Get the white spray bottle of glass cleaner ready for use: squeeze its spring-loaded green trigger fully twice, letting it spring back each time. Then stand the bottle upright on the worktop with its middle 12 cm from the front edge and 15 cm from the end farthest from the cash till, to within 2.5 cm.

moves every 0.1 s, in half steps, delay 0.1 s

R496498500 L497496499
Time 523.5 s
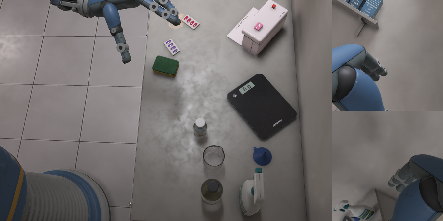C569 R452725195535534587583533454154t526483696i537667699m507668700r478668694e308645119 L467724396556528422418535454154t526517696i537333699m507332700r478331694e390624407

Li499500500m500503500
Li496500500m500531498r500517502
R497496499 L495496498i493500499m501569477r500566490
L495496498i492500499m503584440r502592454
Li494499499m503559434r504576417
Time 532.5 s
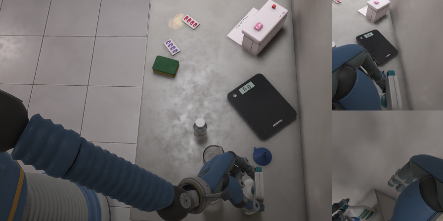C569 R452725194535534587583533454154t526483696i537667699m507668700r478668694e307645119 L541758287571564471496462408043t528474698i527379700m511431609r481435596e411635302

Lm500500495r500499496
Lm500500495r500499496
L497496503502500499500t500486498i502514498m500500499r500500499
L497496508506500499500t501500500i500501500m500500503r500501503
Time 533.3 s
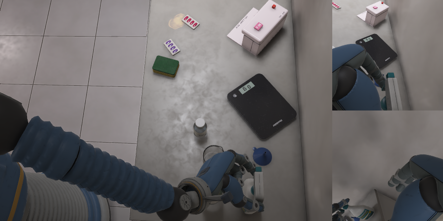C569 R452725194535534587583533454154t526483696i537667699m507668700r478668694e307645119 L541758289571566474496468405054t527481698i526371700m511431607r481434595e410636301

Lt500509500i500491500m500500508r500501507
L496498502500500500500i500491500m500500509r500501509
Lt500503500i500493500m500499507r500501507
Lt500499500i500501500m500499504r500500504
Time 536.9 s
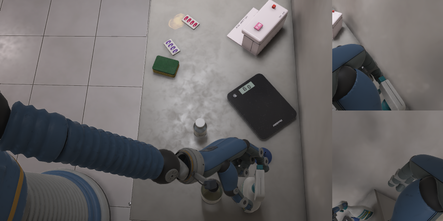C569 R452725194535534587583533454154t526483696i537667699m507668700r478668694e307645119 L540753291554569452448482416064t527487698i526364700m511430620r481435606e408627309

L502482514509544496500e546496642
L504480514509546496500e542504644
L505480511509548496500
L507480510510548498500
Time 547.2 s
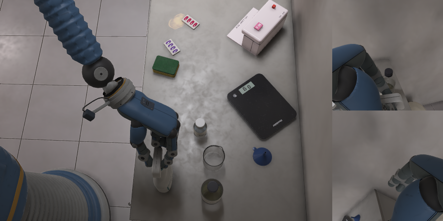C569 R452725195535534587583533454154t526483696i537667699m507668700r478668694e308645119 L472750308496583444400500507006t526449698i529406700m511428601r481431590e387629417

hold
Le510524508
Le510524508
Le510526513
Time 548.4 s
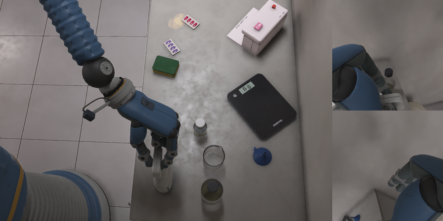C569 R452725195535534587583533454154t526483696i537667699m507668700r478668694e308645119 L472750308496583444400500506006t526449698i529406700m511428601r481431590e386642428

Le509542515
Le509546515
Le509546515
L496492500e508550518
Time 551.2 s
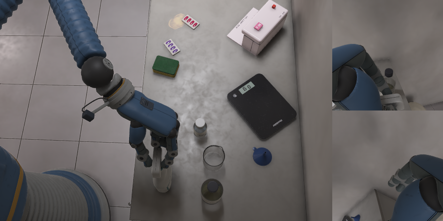C569 R452725195535534587583533454154t526483696i537667699m507668700r478668694e308645119 L472750308497583444400500506012t526453698i529402700m511428601r481431590e385687444

L497466517t501519500i498482500m500502510r500502508
L498444529t500517500i498484500m500501507r500502508
L499418540t500506500m499501510r500501509
L499394551m499498506r500502508
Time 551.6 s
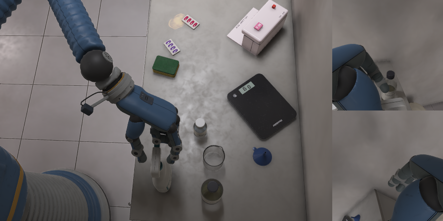C569 R452725195535534587583533454154t526483696i537667699m507668700r478668694e308645119 L472743312497583444400500506038t526471698i527384700m511429611r482434600e381690446

L500380557t500497500m500500503r500502506
L502372561t500498500m500500504r500501503
L500390553m500500503
L500414538m500500503
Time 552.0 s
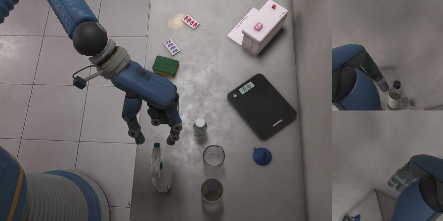C569 R452725195535534587583533454154t526483696i537667699m507668700r478668694e308645119 L472726321497583444400501506036t527468698i527383700m511429616r482435606e377692448

L498448521m500500503
Lm500501502
hold
Lm500500501
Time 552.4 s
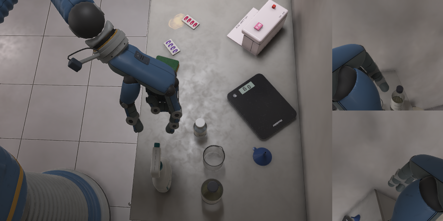C569 R452725195535534587583533454154t526483696i537667699m507668700r478668694e308645119 L473718324497583444400500506035t527467698i527383700m511430619r482435606e376693449

L496496500
hold
hold
hold
hold
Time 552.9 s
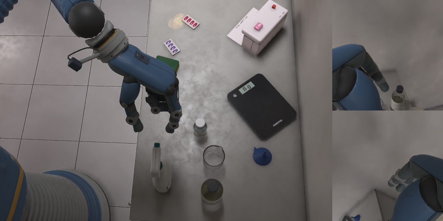C569 R452725195535534587583533454154t526483696i537667699m507668700r478668694e308645119 L473718325497583444400500506035t527467698i527383700m511430620r482435606e376693449

hold
hold
hold
hold
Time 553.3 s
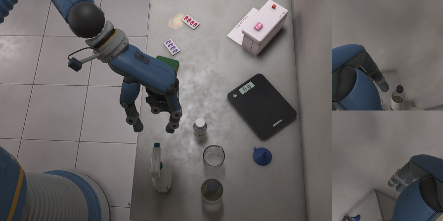C569 R452725195535534587583533454154t526483696i537667699m507668700r478668694e308645119 L473718325497583444400500506035t527467698i527383700m511430620r482435606e376693449

hold
hold
hold
hold
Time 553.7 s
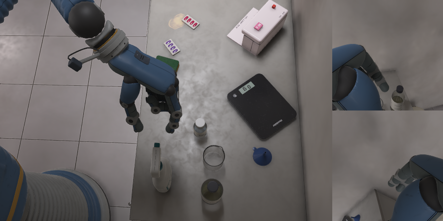C569 R452725195535534587583533454154t526483696i537667699m507668700r478668694e308645119 L473718325497583444400500506035t527467698i527383700m511430620r482435606e376693449

done
